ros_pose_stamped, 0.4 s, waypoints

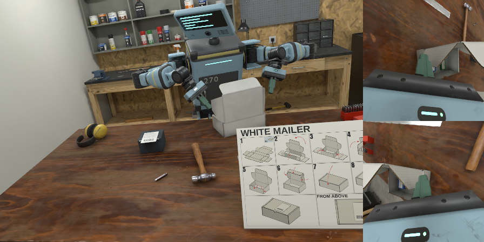R 581 -170 174, 33 52 -79, 42 -83 -37, 0. L 531 170 178, 48 -39 -78, -16 -92 36, 0. Base. Camera 1860 -388 633, -93 5 -37, 12 98 -15
right_pose: {position: {x: 0.5813, y: -0.1704, z: 0.1741}, orientation: {x: -0.931, y: -0.167, z: -0.222, w: 0.238}}
right_gripper: {position: 0.0000}
left_pose: {position: {x: 0.5310, y: 0.1704, z: 0.1775}, orientation: {x: 0.944, y: -0.032, z: 0.263, w: 0.197}}
left_gripper: {position: 0.0000}
base: {forward: 0.0000, left: 0.0000, turn_left: 0.000}

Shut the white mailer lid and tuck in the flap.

right_pose: {position: {x: 0.5992, y: -0.1442, z: 0.1778}, orientation: {x: -0.952, y: -0.034, z: 0.010, w: 0.303}}
left_pose: {position: {x: 0.5548, y: 0.1508, z: 0.1781}, orientation: {x: 0.948, y: 0.103, z: 0.036, w: 0.299}}
left_gripper: {position: 0.0003}
base: {forward: 0.0000, left: 0.0001, turn_left: 0.000}
